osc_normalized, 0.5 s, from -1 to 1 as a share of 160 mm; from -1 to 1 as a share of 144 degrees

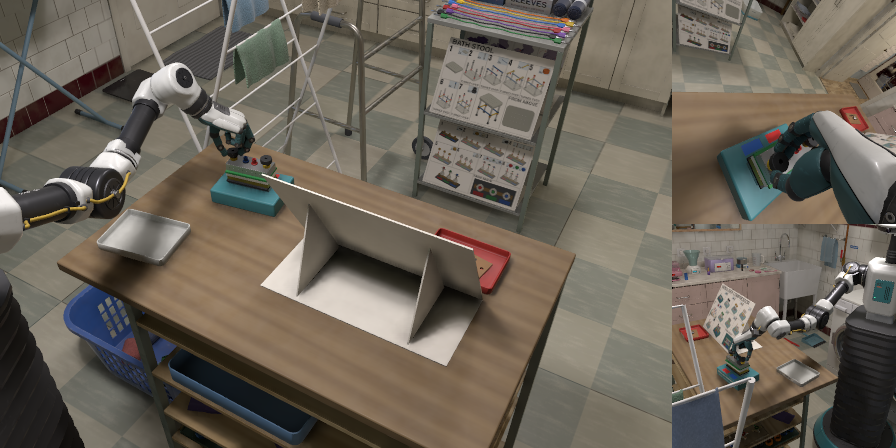R 638 -421 129, 0 0 -100, 32 -95 0, 22, tips 14 28 124, 24 64 125, 7 65 124, -9 40 59, -21 40 54. Base. Camera -612 -786 993, 76 7 -65, 9 -100 -1

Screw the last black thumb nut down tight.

[-0.005, -0.003, 0.018, 0.003, 0.002, 0.248, 0.37, 0.004, -0.025, 0.001, 0.001, 0.031, 0.001, 0.000, 0.023, 0.002, 0.000, 0.000, 0.025, -0.002, -0.006, 0.024, 0.000, 0.000, 0.000]
